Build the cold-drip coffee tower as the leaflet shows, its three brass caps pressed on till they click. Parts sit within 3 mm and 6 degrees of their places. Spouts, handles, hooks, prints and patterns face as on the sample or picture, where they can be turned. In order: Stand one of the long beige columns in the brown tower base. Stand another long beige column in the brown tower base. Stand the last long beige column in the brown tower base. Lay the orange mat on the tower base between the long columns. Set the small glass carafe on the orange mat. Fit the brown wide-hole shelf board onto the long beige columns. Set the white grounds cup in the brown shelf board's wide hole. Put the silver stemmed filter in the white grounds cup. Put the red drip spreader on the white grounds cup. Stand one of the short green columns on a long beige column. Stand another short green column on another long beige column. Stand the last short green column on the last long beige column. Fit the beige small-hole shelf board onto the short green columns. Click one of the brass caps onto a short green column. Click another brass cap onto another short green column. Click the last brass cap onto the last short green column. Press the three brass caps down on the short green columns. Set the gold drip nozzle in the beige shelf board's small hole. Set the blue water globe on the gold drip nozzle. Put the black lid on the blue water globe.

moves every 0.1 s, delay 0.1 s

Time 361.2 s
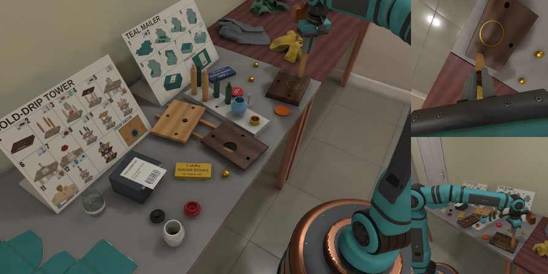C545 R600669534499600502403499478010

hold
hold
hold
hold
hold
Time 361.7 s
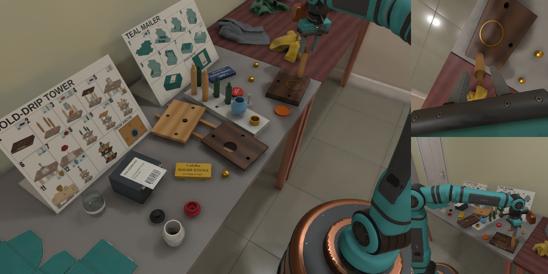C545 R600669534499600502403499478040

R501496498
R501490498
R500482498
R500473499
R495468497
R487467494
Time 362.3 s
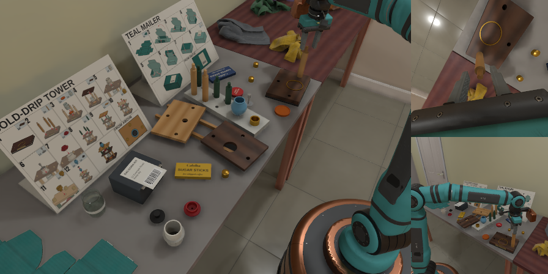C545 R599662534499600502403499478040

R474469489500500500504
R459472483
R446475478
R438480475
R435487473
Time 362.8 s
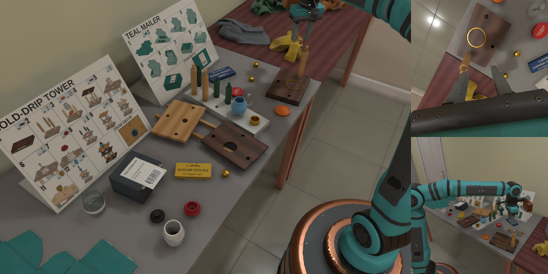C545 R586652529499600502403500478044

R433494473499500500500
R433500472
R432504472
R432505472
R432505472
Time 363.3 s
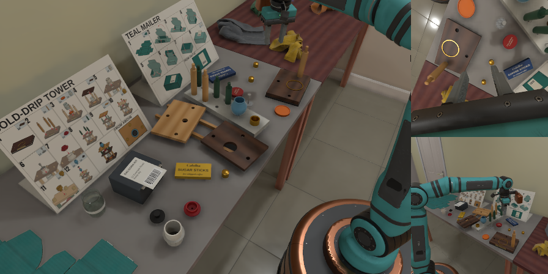C545 R556651518500600501403500478044

R432505472
R432504472
R432504472499501500500
R432503473
R432503473
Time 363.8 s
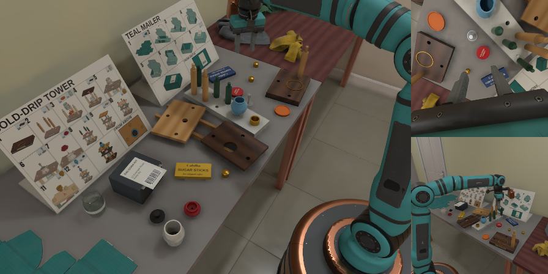C545 R531653509500600501402500478044

R433504473
R436505474
R441508476
R453509480
R467511486
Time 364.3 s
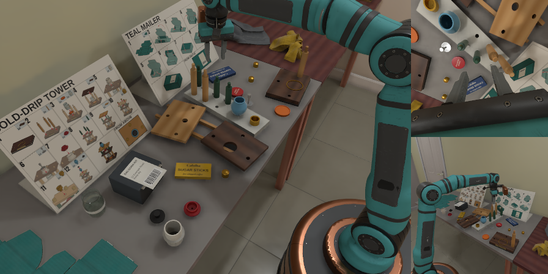C545 R503656498500600500402500478044

R482508491
R492505496
hold
hold
hold
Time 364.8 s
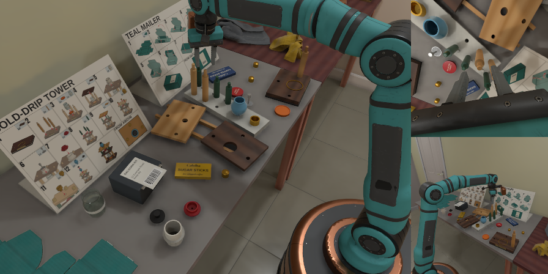C545 R498658496500600500402500478044

R501499499
hold
R500503499500499500500
R500507499
R500515500
R501520500
R501525500
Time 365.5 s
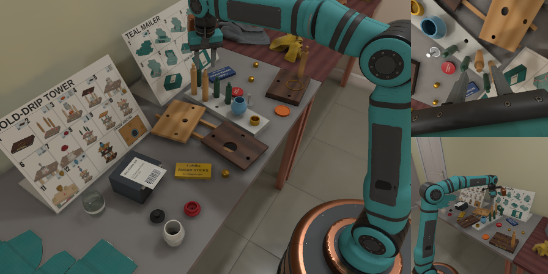C545 R498662496500600500403500478044

R501528499
R500527499
R501526499
R501521499
R501517499
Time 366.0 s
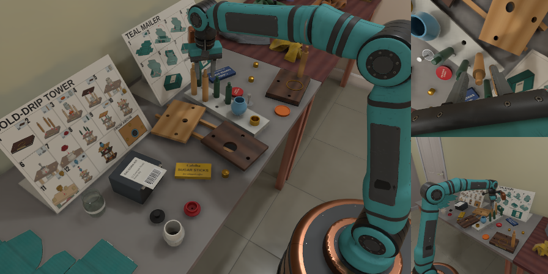C545 R498673496500600500403500477044

R501512499
R500507499
hold
R501501499
R501500500500500500460
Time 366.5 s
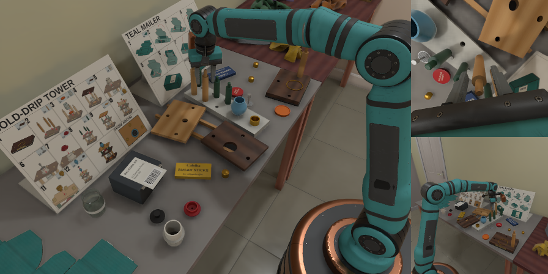C545 R498677496500600500403500477044

R501499500500500500460
R501499500500500500460
hold
R500497499
R500492499
R500486499
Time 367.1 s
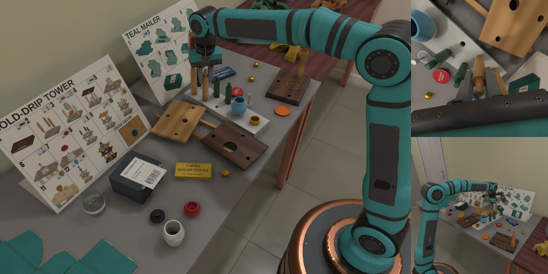C545 R498677496500600500403500478023

R501478499
R501475499
R501479499
hold
hold
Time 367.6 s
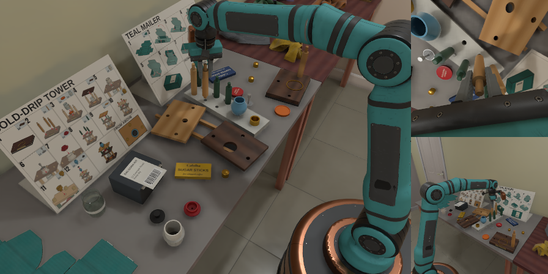C545 R498670496500600500403500478023

hold
R500498500
hold
R501495500
R501490499
R502479499
R504465498
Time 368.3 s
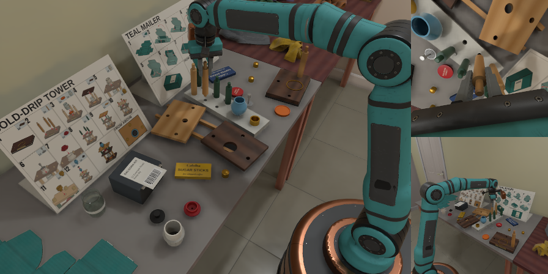C545 R498668496500600500403500478023

R509453495
R516445492
R526446489
R535454486
R546467483
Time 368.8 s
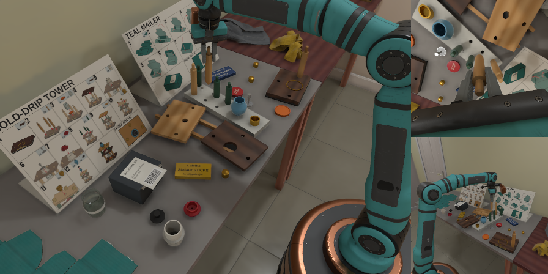C545 R504649494500600500403500478023

R557481482
R565491486
R570499494
R570505504
R569509514
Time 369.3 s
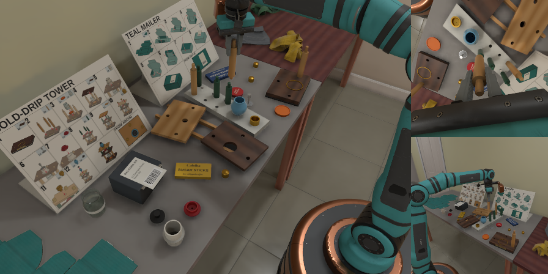C545 R527644489499600500403499478023

R568513521
R567518523
R566523522
R565527519
R564530516
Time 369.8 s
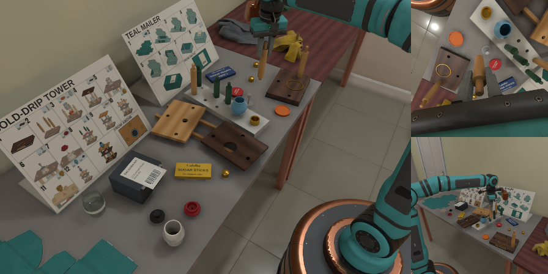C545 R554651497499600499403499478023

R563534513
R558535511
R551536508
R538533506
R524526503
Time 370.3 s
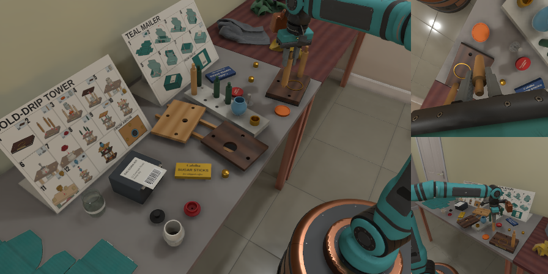C545 R578665502499600500403499478023

R512517501
R505509499
hold
hold
hold
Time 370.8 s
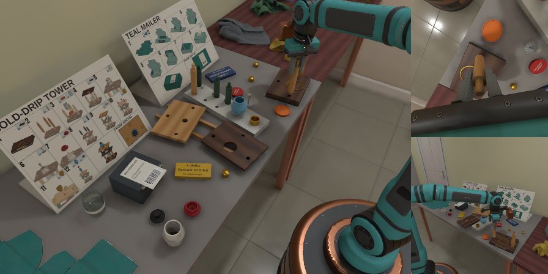C545 R582671502500600500403500478023

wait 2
R500499499
R500502499
R500504498
R500505498
R500505498
R500506499
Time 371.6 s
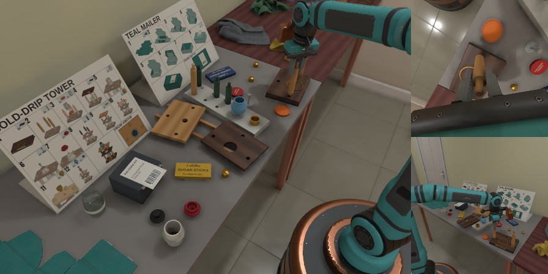C545 R582673502500600500403500477023

R500506499
R500506499
R500506499
R500507499
R500508499
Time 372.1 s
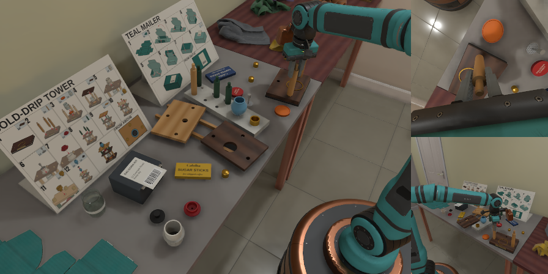C545 R582675502500600500403500477023

R500508499
R501509499
R501509499
R501508499
R500507499
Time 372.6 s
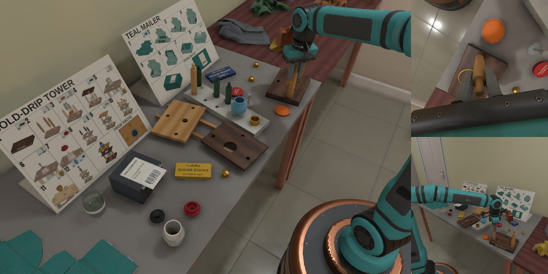C545 R582677502500600500403500477023

hold
hold
R500502499
R500497499
hold
R501496499
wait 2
R500498499
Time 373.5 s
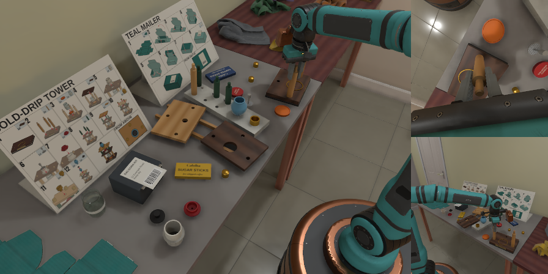C545 R582677502500600500403500477023

hold
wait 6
R500499499500500500517
hold
hold
hold
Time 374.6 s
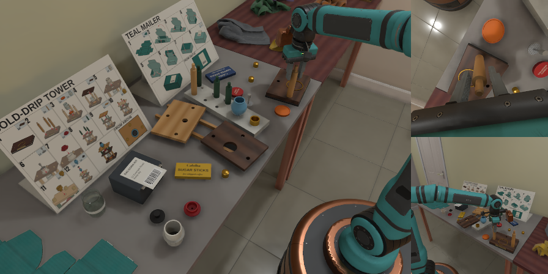C545 R582677502500600500403500477040

hold
R501494499
R501488499
R501478499
R500470499
R500463499
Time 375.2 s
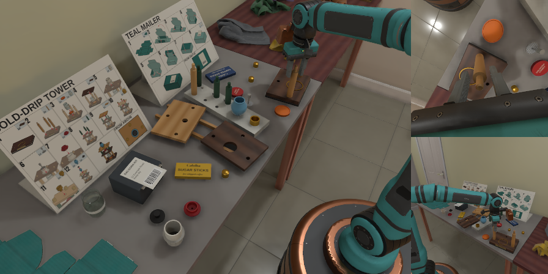C545 R582672502500600500403500478040

R500460499
R495459499
R486460499500500500504
R471463499
R455467500
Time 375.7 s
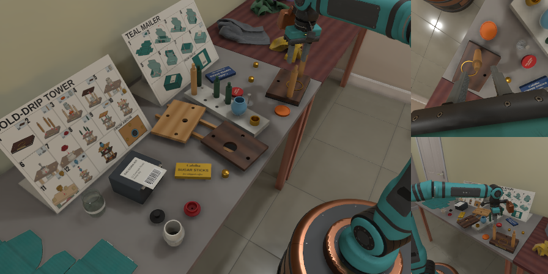C545 R580658502500600500403500477044

R442474501
R434484501
R431494501
R429501501
R429504501
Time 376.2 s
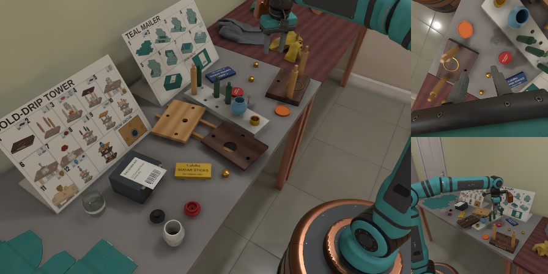C545 R553650504501600500403501477044

R428506501
R428506501
R428505501
R428504501
R429503501
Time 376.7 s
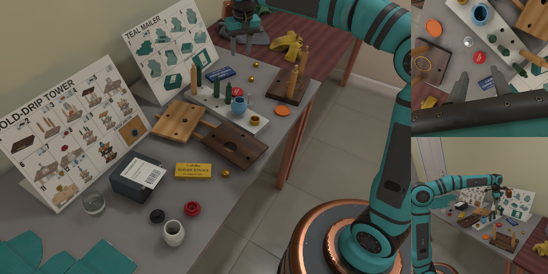C545 R527653505501600500403501477044

R429504501
R429504501
R432506501
R438508501
R453510501
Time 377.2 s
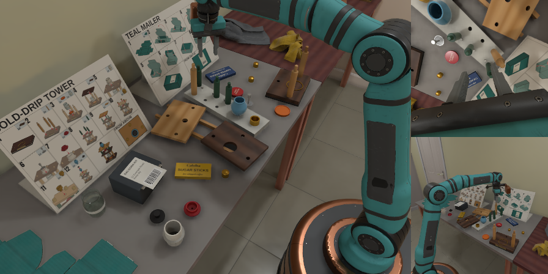C545 R496655506501600500403501478044

R468511500
R483508500
R492505499
hold
hold
